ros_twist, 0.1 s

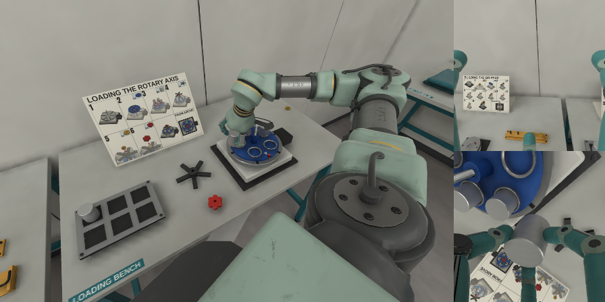R 429 -461 201, 30 -15 -94, 7 99 -14, 40, tips 0 -29 146, 22 13 145, -26 14 146. L 440 368 635, 99 -10 -7, -6 -90 42, 142, tips 0 82 147, 71 -41 147, -71 -41 147. Base. Head -46 46. Camera 80 -58 672, 48 -50 -72, -72 -70 0

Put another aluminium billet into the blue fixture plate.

right_twist: {linear: {x: -0.102, y: -0.245, z: 0.026}, angular: {x: -0.06, y: 0.01, z: -0.53}}
right_gripper: {position: 0.026}
right_thumb: {thumb_x: 0.000, thumb_y: 0.000, thumb_z: 0.000}
right_index: {index_x: 0.000, index_y: 0.000, index_z: 0.000}
right_middle: {middle_x: 0.000, middle_y: 0.000, middle_z: 0.000}
left_twist: {linear: {x: 0.000, y: 0.000, z: 0.000}, angular: {x: 0.00, y: 0.00, z: 0.00}}
left_gripper: {position: 0.142}
left_thumb: {thumb_x: 0.000, thumb_y: 0.000, thumb_z: 0.000}
left_index: {index_x: 0.000, index_y: 0.000, index_z: 0.000}
left_middle: {middle_x: 0.000, middle_y: 0.000, middle_z: 0.000}
cmd_vel: {linear: {x: 0.000, y: 0.000}, angular: {z: 0.00}}
head: {pan: 0.00, tilt: 0.00}
